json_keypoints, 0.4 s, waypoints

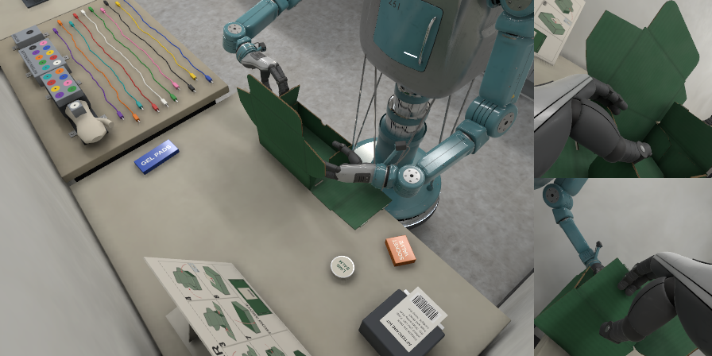R 474 -128 921, 11 64 -76, -11 77 63, 56, tips 15 11 124, 21 82 125, 4 83 125. L 484 103 884, 3 -100 -8, -99 -2 -15, 62, tips 21 -10 125, 21 -86 125, 5 -88 125. Base. Camera 946 589 1700, -29 -51 -81, -81 58 -8
{"right": {"points": [460.8, -204.8, 1011.5, 478.2, -156.6, 896.5, 469.9, -98.7, 944.5], "thumb": [15.2, 11.4, 124.3], "index": [21.2, 81.5, 125.2], "middle": [4.3, 82.6, 125.4]}, "left": {"points": [480.1, 222.1, 893.4, 443.6, 101.6, 877.4, 524.9, 103.4, 890.0], "thumb": [21.2, -9.6, 124.7], "index": [21.3, -85.5, 125.4], "middle": [5.2, -88.1, 125.2]}, "base": [0.0, 0.0, 0.000]}

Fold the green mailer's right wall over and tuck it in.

{"right": {"points": [468.8, -180.3, 997.8, 485.6, -133.2, 882.2, 475.7, -74.3, 930.1], "thumb": [15.4, 11.5, 124.3], "index": [21.1, 81.8, 125.3], "middle": [4.2, 82.4, 125.4]}, "left": {"points": [479.7, 221.1, 887.0, 442.5, 100.9, 871.1, 523.9, 102.3, 883.3], "thumb": [15.0, -8.2, 124.4], "middle": [4.1, -85.4, 125.2]}, "base": [0.1, 0.0, 0.000]}
